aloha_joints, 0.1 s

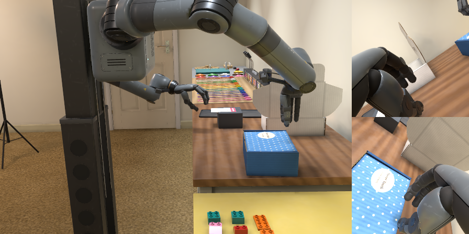R joints 84 56 -108 82 -33 35 106, 572 -75 938, 0 0 -100, 19 98 0, 30, tips 17 23 123, 26 70 125, 6 69 124, -15 70 121. L joints -65 23 7 124 -41 26 66, 294 331 904, 56 -19 -81, -80 12 -58, 34, tips 17 -22 123, 26 -72 124, 6 -74 125, -15 -73 121. Torso joints 709. Base. Camera 297 -1220 1247, -7 97 -25, 100 6 -4
[-1.132, 0.404, 0.116, 2.164, -0.716, 0.455, 1.148, 0.36, 0.017, -0.022, 0.123, 0.026, -0.072, 0.124, 0.006, -0.074, 0.125, -0.015, -0.073, 0.121, 1.458, 0.980, -1.890, 1.432, -0.570, 0.610, 1.845, 0.32, 0.017, 0.023, 0.123, 0.026, 0.070, 0.125, 0.006, 0.069, 0.124, -0.015, 0.070, 0.121, 0.709, 0.000, 0.000, 0.000]

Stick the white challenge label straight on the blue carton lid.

[-1.132, 0.326, 0.202, 2.121, -0.670, 0.463, 1.096, 0.35, 0.017, -0.023, 0.123, 0.026, -0.072, 0.125, 0.006, -0.074, 0.125, -0.015, -0.071, 0.121, 1.458, 0.979, -1.890, 1.432, -0.571, 0.606, 1.846, 0.31, 0.017, 0.024, 0.123, 0.026, 0.068, 0.125, 0.006, 0.068, 0.124, -0.015, 0.070, 0.121, 0.709, 0.000, 0.000, 0.000]
